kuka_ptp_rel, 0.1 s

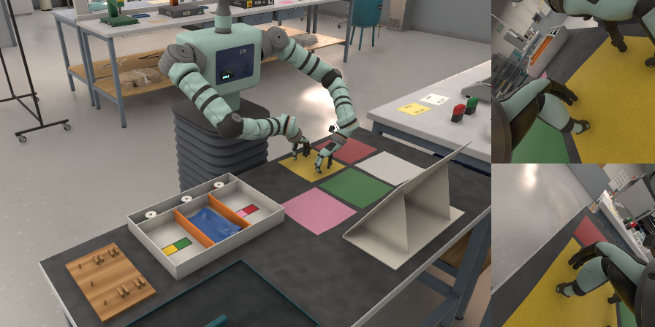R joints 61 6 -88 84 61 -46 25, 284 183 13, 0 1 -100, 5 100 1, 40, tips 13 12 105, 18 64 105, 3 65 105. L joints 39 49 -55 87 113 -65 -51, 417 176 13, 0 -2 -100, 5 100 -2, 42, tips 12 -11 104, 18 -65 106, 3 -66 105. Torso joints 316. Base. Camera 1305 -985 856, -66 56 -50, 65 76 0

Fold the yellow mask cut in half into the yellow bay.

R: PTP_REL {A1 -0.03, A2 0.03, A3 0.01, A4 0.07, A5 -0.06, A6 -0.03, A7 0.06}
R: GRIP(24.1)
R: SET_thumb({thumb_x -0.6, thumb_y 3.8, thumb_z -1.5})
R: SET_index({index_x 0.0, index_y -3.5, index_z -1.0})
R: SET_middle({middle_x 0.0, middle_y -1.6, middle_z -0.5})
L: GRIP(17.6)
L: SET_thumb({thumb_x 0.5, thumb_y -4.4, thumb_z -1.0})
L: SET_index({index_x 0.0, index_y 3.1, index_z -0.6})
L: SET_middle({middle_x 0.0, middle_y 1.8, middle_z -0.5})
